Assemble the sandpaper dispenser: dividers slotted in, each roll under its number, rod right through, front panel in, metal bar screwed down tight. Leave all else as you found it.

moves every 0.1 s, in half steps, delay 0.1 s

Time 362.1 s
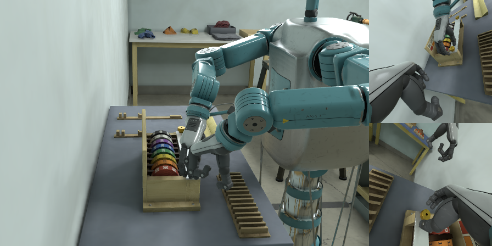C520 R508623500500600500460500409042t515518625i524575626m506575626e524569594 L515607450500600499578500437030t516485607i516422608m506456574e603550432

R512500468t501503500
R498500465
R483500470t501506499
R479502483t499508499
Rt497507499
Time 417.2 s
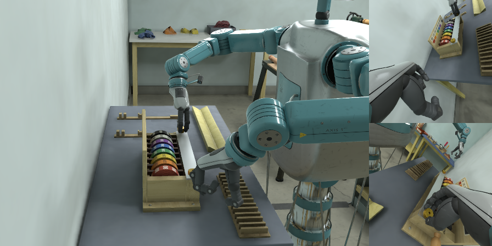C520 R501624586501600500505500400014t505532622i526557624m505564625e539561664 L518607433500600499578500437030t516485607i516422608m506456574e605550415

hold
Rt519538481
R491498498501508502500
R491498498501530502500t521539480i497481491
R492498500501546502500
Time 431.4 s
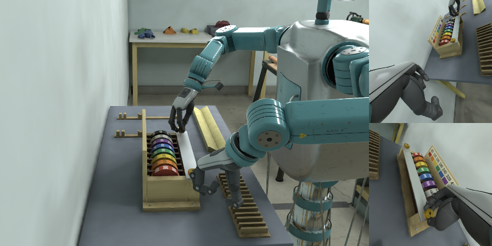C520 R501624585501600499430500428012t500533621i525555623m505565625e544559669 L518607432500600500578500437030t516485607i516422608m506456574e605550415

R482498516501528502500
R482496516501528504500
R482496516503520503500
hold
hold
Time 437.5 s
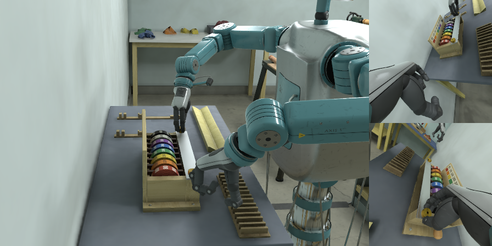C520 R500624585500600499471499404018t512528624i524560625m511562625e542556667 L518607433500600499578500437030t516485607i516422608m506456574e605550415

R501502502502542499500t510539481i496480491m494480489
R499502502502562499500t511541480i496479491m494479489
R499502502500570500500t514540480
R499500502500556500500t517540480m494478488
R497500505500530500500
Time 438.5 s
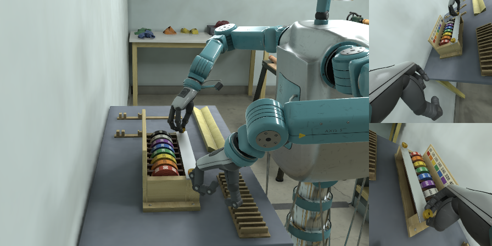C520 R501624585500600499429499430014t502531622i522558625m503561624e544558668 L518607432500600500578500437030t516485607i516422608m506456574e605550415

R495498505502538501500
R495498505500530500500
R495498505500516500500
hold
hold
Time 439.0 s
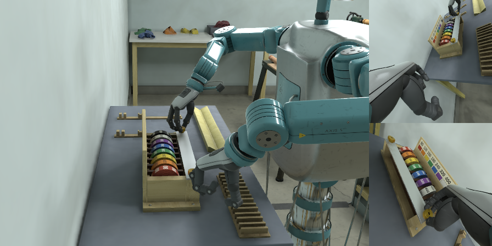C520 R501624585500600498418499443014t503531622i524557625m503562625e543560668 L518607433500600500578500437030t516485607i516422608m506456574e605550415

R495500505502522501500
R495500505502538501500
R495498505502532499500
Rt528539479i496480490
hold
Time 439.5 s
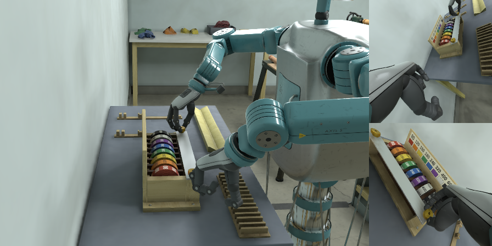C520 R501624584500600498410499457013t501532621i523557625m503562625e542562666 L518607432500600500578500437030t516485607i516422608m506456574e605550415

hold
Ri499481491
R495498512504518501500
R495498512504536499500
R495498510502538499500
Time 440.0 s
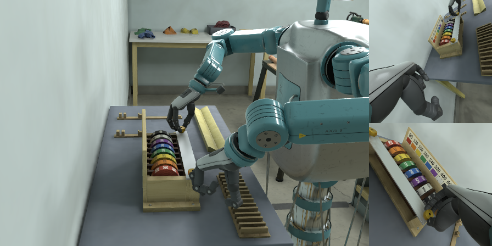C520 R500624584500600499406499465012t499532621i522556624m503562625e540563664 L518607432500600500578500438030t516485607i516422608m506456574e605550415

R495498510502524501500
R497498511
Rt532539480m502479489
R497498511504508499500
hold
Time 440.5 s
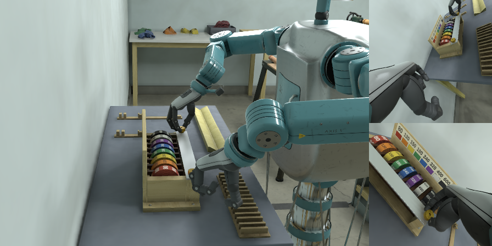C520 R500624584499600498404499473011t498532621i522555624m505563625e539564663 L518607432500600500578500437030t516485607i516422608m506456574e605550415

R497498511m500476487
R497498511502510499500e495492497
R497498511502526499500
R497498511504540499500m502478488
R498498513504532499500
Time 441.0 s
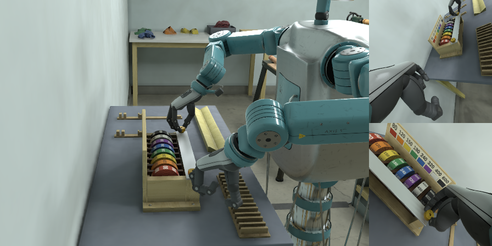C520 R500624584499600498401499485009t495534620i522553623m503562625e537564661 L518607432500600500578500438030t516485607i516422608m506456574e605550415

R498498513504518499500
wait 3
Rt518520496i499493497m501488495
Rt500501500i500501500m500499500
Rt500499500m500501500
Rt501497500i500503500m499501500
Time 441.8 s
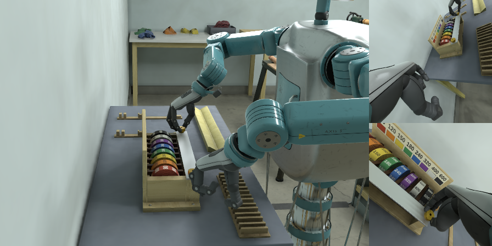C520 R500624583499600498400499491009t492534619i523552623m504564625e536565659 L518607432500600500578500437030t516485607i516422608m506456574e605550415

R498498515t503497500i500503500m499501499
Rt502496500i500503500m499501499
Rt509490503i501513501m501507499
Rt514489505i501520502m501511500
Rt516491504i501524502m503511500
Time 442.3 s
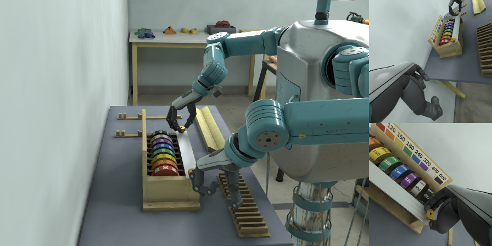C520 R501624584500600499400500492023t498527621i524559623m504570625e536565659 L518607432500600500578500437030t516485607i516422608m506456574e605550415

Rt512496503i499516501m502504501
Rt508499501i499502500m502498500
Ri500496500m501495500
Ri500495500
Rt501500500
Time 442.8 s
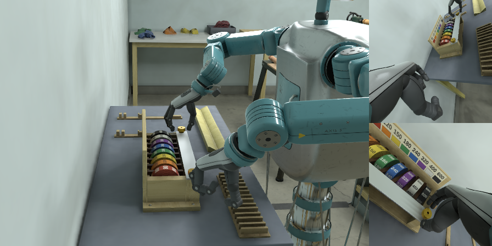C520 R500624585500600500400500493039t514521624i524575625m507575625e536565660 L518607433500600500578500437030t516485607i516422608m506456574e605550415

Rt501500500
hold
hold
R500480500t500496500i500503500m500504500
R501460502500498500500t500490500i500509500m500509500
R507448510500490500500t500485500i500514500m500514500
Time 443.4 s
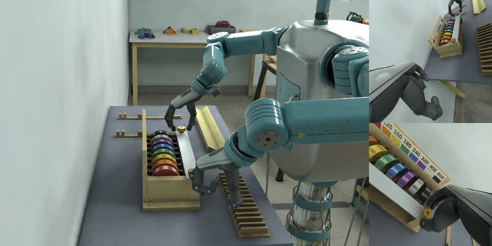C520 R500621585500600500400500493041t515519624i524575625m507575625e536563660 L518607433500600499578500437030t516485607i516422608m506456574e605550415

R515446523500482500500t500487500i500513500m500512500
R522456533500472500500
R526468540500464500500
R529474542500462500500
R529476544500462500500
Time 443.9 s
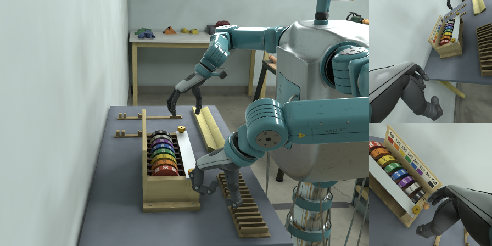C520 R505610593499600500405499470069t515505624i524589625m507589625e550556673 L518607433500600500578500437030t516485607i516422608m506456574e605550415

R527476544499462498500
R527476544499462498500
R529476544500462500500
R529478542502462499500
R526480540502464499500
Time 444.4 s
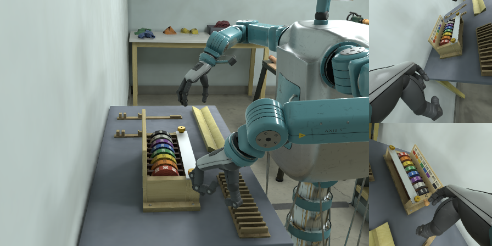C520 R513603605500600500420499439070t515505624i524589625m507589625e571552683 L518607433500600500578500437030t516485607i516422608m506456574e605550415

R523480537500466500500
R519484530500474500500
R514490519500482500500
R507496509
hold
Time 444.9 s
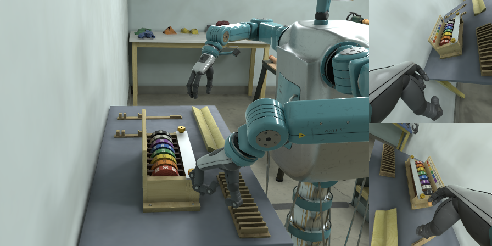C520 R518599612499600499437499422070t515505624i524589625m507589625e580551685 L518607433500600500578500437030t516485607i516422608m506456574e605550415

hold
hold
hold
hold
hold
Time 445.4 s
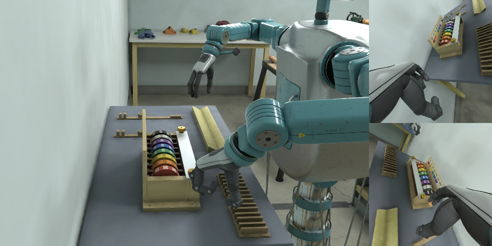C520 R518599612499600500437499422070t515505624i524589625m507589625e580551685 L518607433500600499578500437030t516485607i516422608m506456574e605550415

hold
hold
hold
hold
hold
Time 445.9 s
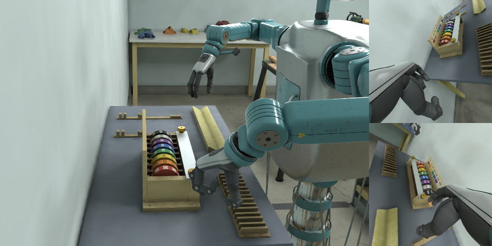C520 R518599612499600500437499422070t515505624i524589625m507589625e580551685 L518607433500600499578500437030t516485607i516422608m506456574e605550415

done
